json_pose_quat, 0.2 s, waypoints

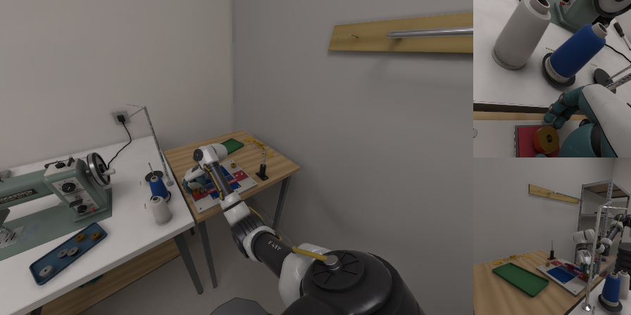R 576 -219 27, 1 0 -100, 60 80 1, 40, tips 15 19 124, 24 74 126, 6 74 125, -10 41 64, -21 39 59. Base. Head -38 35. Camera 63 -58 566, 65 -50 -58, -61 -79 0
{"arm": {"position": [0.576, -0.219, 0.027], "rotation": [0.003, 0.318, 0.948, 0.002], "gripper": 0.040, "thumb": [0.015, 0.019, 0.124], "index": [0.024, 0.074, 0.126], "middle": [0.006, 0.074, 0.125], "ring": [-0.010, 0.041, 0.064], "little": [-0.021, 0.039, 0.059]}, "base": [0.000, 0.000, 0.000], "head": [-0.657, 0.609]}

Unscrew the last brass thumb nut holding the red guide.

{"arm": {"position": [0.589, -0.214, 0.029], "middle": [0.006, 0.075, 0.126], "ring": [-0.010, 0.041, 0.066], "little": [-0.021, 0.039, 0.060]}}
